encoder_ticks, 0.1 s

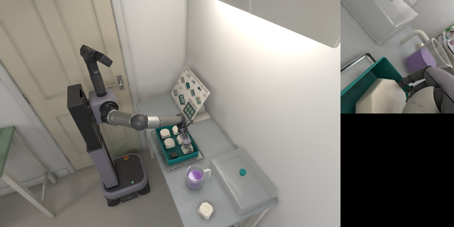R joints 133 54 24 92 80 78 -59, 487 -422 67, 1 1 -100, -2 -100 -1, 42, tips 12 2 105, 12 76 106, 6 37 53, -8 36 47. Torso joints 749. Base. Camera 132 -1125 1099, 24 69 -68, 93 -36 -3
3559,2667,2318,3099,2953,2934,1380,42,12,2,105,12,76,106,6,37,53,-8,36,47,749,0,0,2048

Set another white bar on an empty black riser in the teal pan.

3546,2664,2318,3096,2950,2925,1386,27,13,19,104,14,58,105,6,37,53,-8,36,47,749,0,0,2048
